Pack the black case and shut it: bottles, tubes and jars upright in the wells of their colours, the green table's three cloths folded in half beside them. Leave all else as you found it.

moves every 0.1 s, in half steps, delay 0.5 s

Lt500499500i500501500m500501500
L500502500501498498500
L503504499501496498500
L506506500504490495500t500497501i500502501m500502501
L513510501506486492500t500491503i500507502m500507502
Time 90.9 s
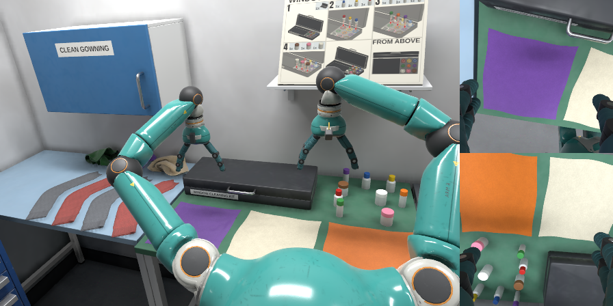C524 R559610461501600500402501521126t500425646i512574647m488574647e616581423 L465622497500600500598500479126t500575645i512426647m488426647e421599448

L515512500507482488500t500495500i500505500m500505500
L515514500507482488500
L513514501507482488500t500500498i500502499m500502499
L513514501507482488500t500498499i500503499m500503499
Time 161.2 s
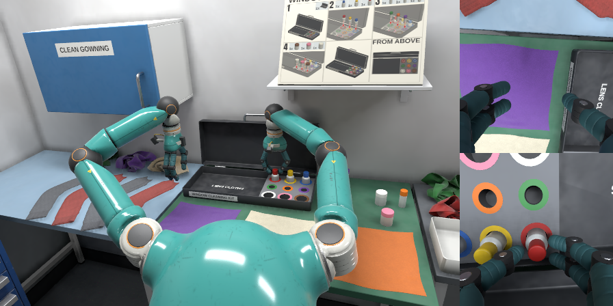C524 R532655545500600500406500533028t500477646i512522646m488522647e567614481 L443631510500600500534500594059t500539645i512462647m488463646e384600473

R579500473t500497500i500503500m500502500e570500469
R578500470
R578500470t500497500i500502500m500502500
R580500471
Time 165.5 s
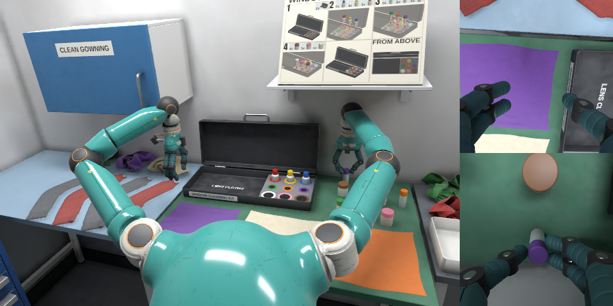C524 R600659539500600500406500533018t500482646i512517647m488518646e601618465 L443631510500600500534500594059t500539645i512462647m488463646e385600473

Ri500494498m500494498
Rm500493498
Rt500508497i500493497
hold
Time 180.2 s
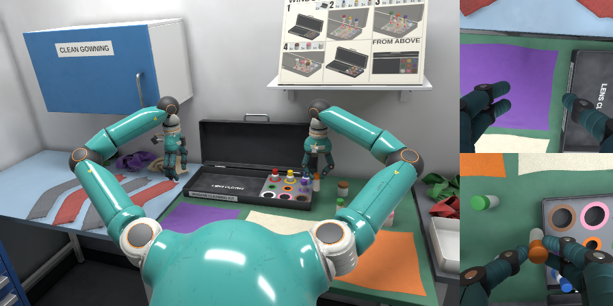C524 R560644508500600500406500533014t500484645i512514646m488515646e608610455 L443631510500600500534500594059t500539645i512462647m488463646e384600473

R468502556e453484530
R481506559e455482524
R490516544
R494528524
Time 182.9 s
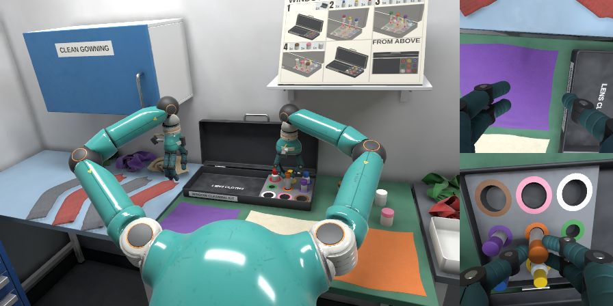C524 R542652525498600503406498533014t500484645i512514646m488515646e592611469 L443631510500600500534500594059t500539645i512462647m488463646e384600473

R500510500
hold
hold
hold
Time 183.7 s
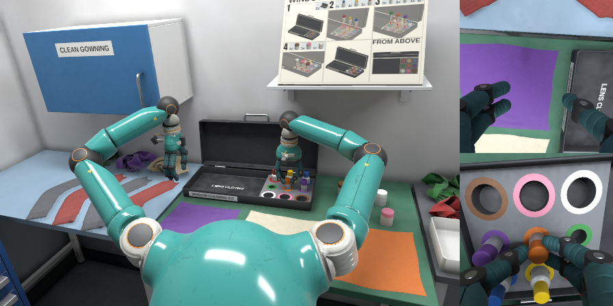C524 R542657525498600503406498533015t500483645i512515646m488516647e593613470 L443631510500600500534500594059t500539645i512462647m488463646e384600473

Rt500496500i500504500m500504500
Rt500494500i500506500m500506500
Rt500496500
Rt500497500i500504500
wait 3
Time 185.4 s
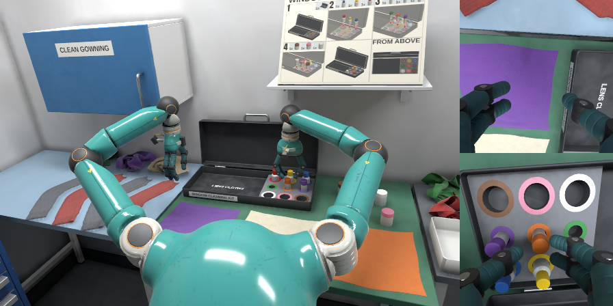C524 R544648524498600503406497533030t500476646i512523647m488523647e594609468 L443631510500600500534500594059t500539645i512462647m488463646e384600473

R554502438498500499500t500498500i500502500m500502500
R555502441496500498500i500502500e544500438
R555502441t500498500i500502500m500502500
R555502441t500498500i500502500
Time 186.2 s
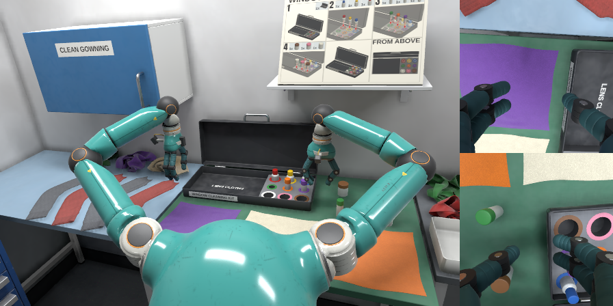C524 R568647498499600501406499533039t500472646i512528647m488527647e616610443 L443631510500600500534500594059t500539645i512462647m488463646e384600473

R506514496
R502510501
hold
hold
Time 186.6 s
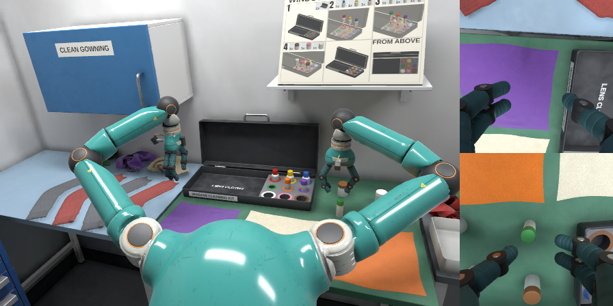C524 R578648487499600501406499533042t500470646i512529647m488529647e623612430 L443631510500600500534500594059t500539645i512462647m488463646e384600473

R500504500
R500508500t500501500i500499500m500499500
R502516501t500504499i500496499m500496499
R502524501t500503500i500496500m500497500
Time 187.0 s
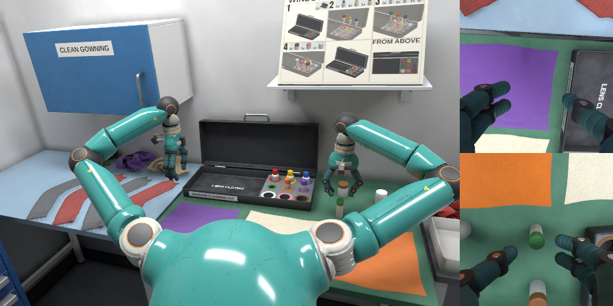C524 R579650486500600500406500533043t500470646i512529647m488529647e623613429 L443631510500600500534500594059t500539645i512462647m488463646e384600473

R502528501t500503499m500497499
R502526501t500502500i500498500m500498500
R499520502t500503500m500498500
R500516500t500502500i500498500
R500510500t500502500i500497500m500498500
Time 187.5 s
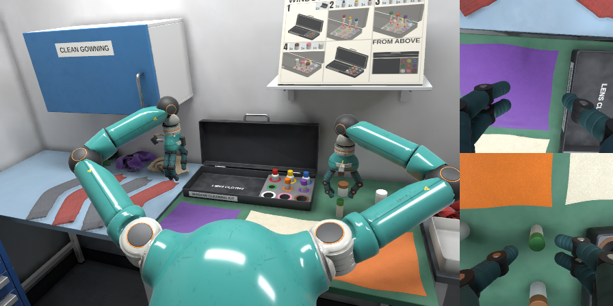C524 R579653486500600500406500533039t500472645i512527646m488527647e624613428 L443631510500600500534500594059t500539645i512462647m488463646e384600473

R500504500t500499500i500500501m500500501
R500502500t500500501i500500501m500499500
Ri500501500
Ri500500499
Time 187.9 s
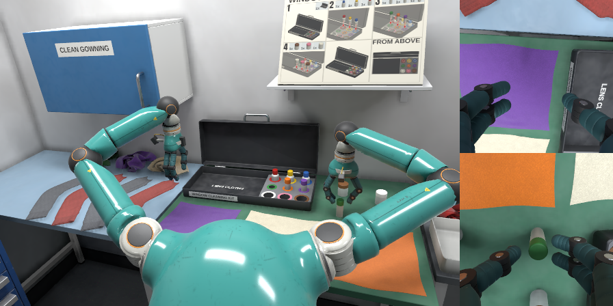C524 R579657487500600500406500533034t500474645i512525647m488525646e624614427 L443631510500600500534500594059t500539645i512462647m488463646e384600473

hold
Rt500505500i500495500m500496500
Rt500506499m500495500
Rt500506499m500495500
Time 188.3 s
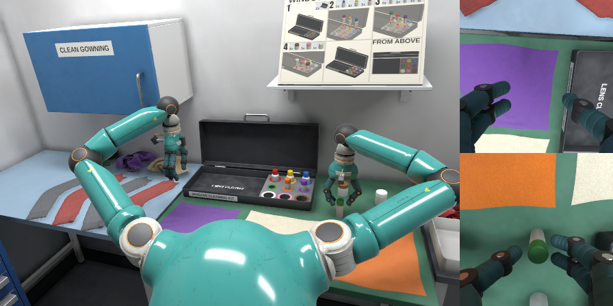C524 R579659487500600500406500533032t500475646i512524647m488524647e624615427 L443631510500600500534500594059t500539645i512462647m488463646e384600473

Rt500506500i500495500m500495500
Ri500494500m500495500
Rt500504500m500495500
Rt500500499i500494500m500499500
Rt500504499i500498499m500498499
Rt500507497i500496498m500496498
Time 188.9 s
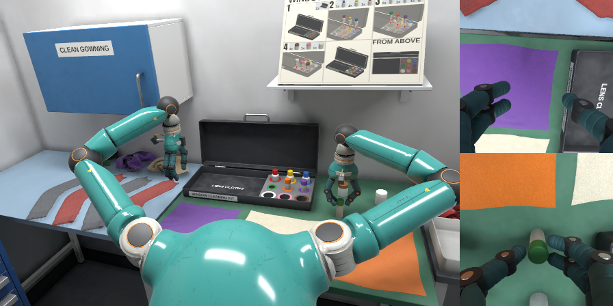C524 R579659487500600500406500533022t500480645i512520647m488520647e624615427 L443631510500600500534500594059t500539645i512462647m488463646e384600473

Rt500508497
hold
Ri500495498m500495499
Rt500506498
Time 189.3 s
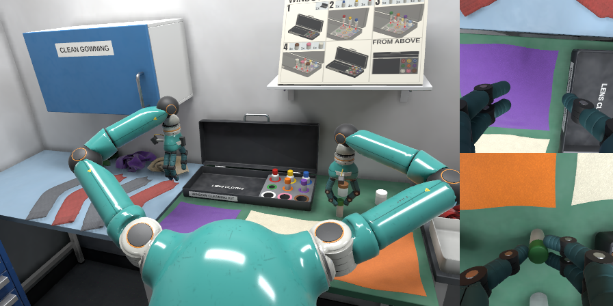C524 R579659487500600500406500533016t500483646i512515647m488516647e624615427 L443631510500600500534500594059t500539645i512462647m488463646e384600473

hold
hold
R500490500
R500476500
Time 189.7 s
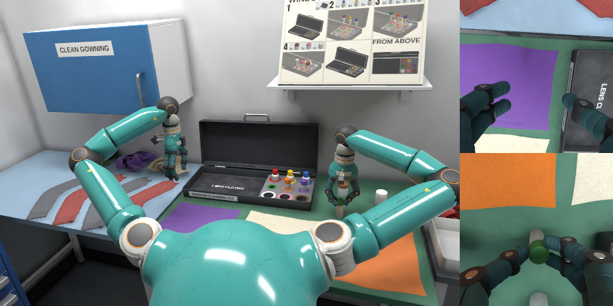C524 R579659487500600500406500533014t500485645i512516647m488516646e624615427 L443631510500600500534500594059t500539645i512462647m488463646e384600473

R497456501
R495440502
R479446513
R460462527e476480546
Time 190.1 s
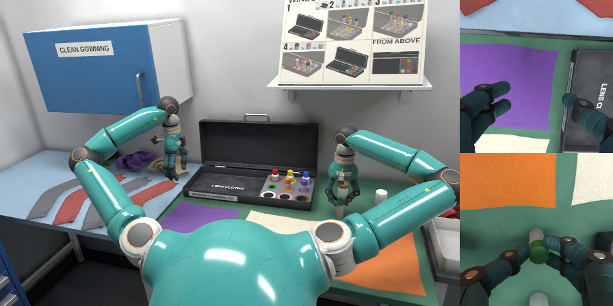C524 R579659487500600500406500533014t500484645i512515647m488516647e624615427 L443631510500600500534500594059t500539645i512462647m488463646e384600473

R447482534
R441494536
R441500538
R441500538
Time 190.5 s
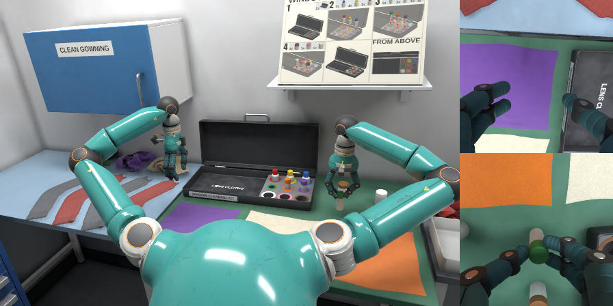C524 R579650487499600500406499533014t500484645i512515647m488516647e623613429 L443631510499600500534500594059t500539645i512462647m488463646e384600473

R441498538
R441498538
R439498537e456488549
R439498537e453486545
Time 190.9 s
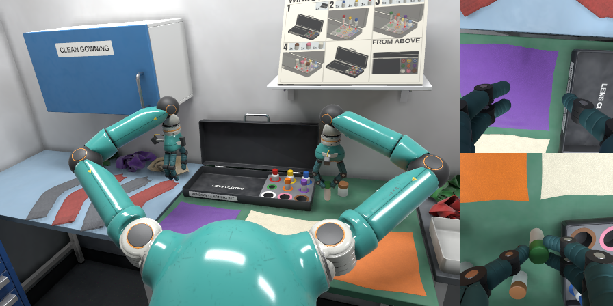C524 R568645493500600500406500533014t500484645i512515647m488516647e617610441 L443631510500600500534500594059t500539645i512462647m488463646e385600473

R441498538
R441500538
R441500538
R442498539
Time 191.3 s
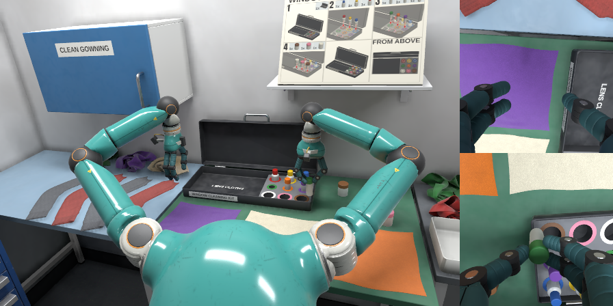C524 R555644502500600500406500533014t500484645i512515647m488516647e608608453 L443631510499600500534500594059t500539645i512462647m488463646e385600473

R448498545
R458500554
R471502564500500500500e442498530
R482504564e446498525
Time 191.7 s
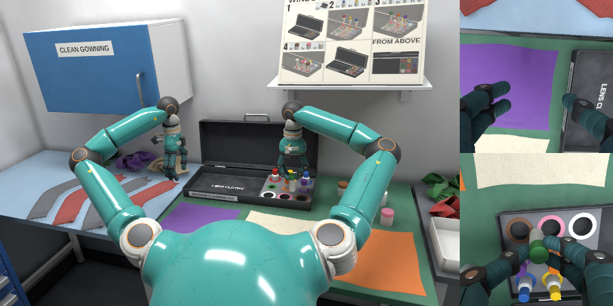C524 R539644511500600500406500533014t500484645i512515647m488516647e594606466 L443631510499600500534500594059t500539645i512462647m488463646e385600473

R489516545m500494497
R495528526t500508498i500494498m500493497
R500526511
R499516502t500508497
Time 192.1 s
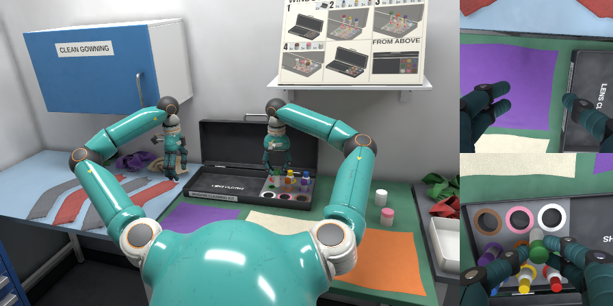C524 R530644520500600500406500534014t500484645i512515647m488516647e584606472 L443631510499600500534500594059t500539645i512462647m488463646e385600473

R498508499
R500502500
Rt500508497
hold
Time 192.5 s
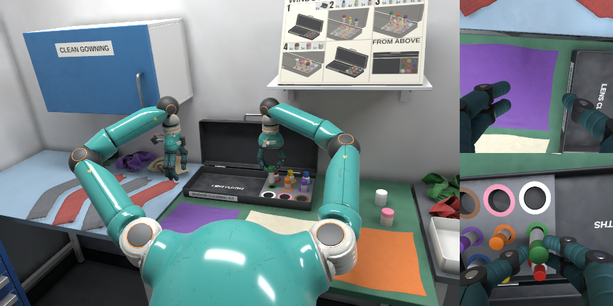C524 R527647530500600499406500534014t500484645i512515646m488515646e576608477 L443631510499600500534500594059t500539645i512462647m488463646e384600473

hold
R503502499502500501500
R505504498
R503506497
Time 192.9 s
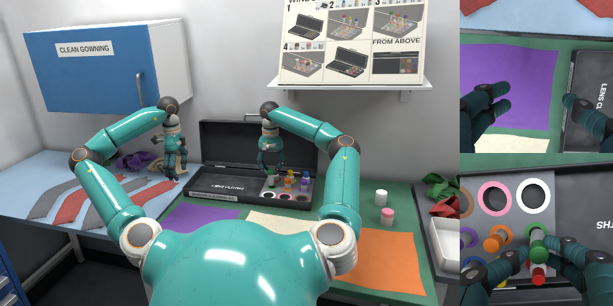C524 R527650531500600500406500533014t500485645i512515646m488515646e576609477 L443631510500600500534500594059t500539645i512462647m488463646e384600473

R501508498
R500512500
R500514500
R500514500
R500516500
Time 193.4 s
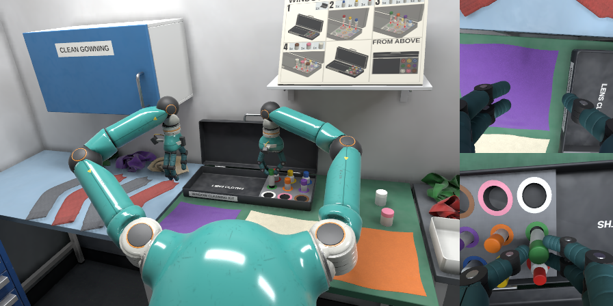C524 R527650531500600501406500533014t500485645i512515646m488515646e578609476 L443631510500600500534500594059t500539645i512462647m488463646e384600473

R500516500
R500516500
R500512500
R500508500
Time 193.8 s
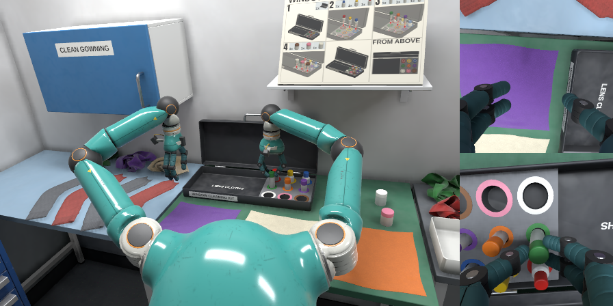C524 R527653530500600501406499533014t500485645i512515646m488515646e578610477 L443631510500600500534500594059t500539645i512462647m488463646e384600473

R500504500
R500502500
hold
hold
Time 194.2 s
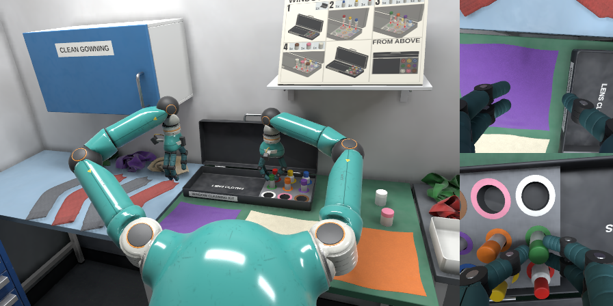C524 R527656530500600501406500533014t500485645i512515646m488515646e579612477 L443631510500600500534500594059t500539645i512462647m488463646e384600473

Rt500504499i500497499m500497499
Rt500501500i500499500m500499500
Rt500499500i500502500m500501500
Rt500497500i500503500m500503500
Rt500496500i500504500m500504500
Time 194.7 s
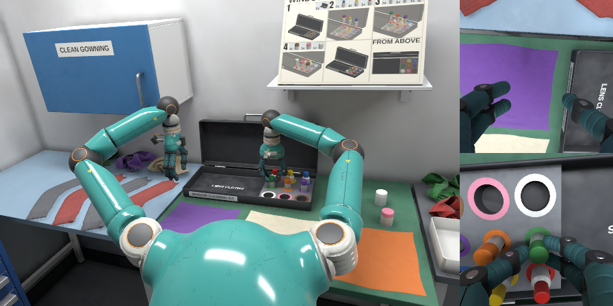C524 R527657530500600501406499533014t500485645i512515646m488515646e580612477 L443631510500600500534500594059t500539645i512462647m488463646e384600473

Rt500493500i500506500m500507500
Rm500504500
hold
Rm500501500
